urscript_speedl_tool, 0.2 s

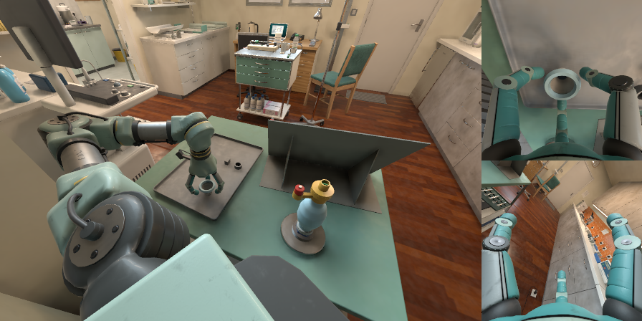R 530 312 -291, 41 7 91, 86 -37 -36, 142, tips 0 -82 147, 71 41 147, -71 41 147. L -121 506 423, 0 100 0, -8 0 100, 64, tips 0 40 146, 35 -20 147, -35 -20 147. Base. Head 50 42. Camera 546, 0 67 74, 100 0 0

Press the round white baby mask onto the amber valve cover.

speedl(in_tool([0.000, 0.000, 0.000, 0.00, 0.00, 0.00]), a=5) # right
rq_move(0) # right
set_thumb([0.000, 0.000, 0.000]) # right
set_index([0.000, 0.000, 0.000]) # right
set_middle([0.000, 0.000, 0.000]) # right
speedl(in_tool([-0.004, 0.003, 0.015, 0.00, 0.00, 0.00]), a=5) # left
rq_move(162) # left
set_thumb([0.000, -0.022, 0.004]) # left
set_index([-0.011, 0.006, 0.004]) # left
set_middle([0.011, 0.006, 0.000]) # left
set_base([0.000, 0.000, 0.00])
set_head([0.00, 0.00])
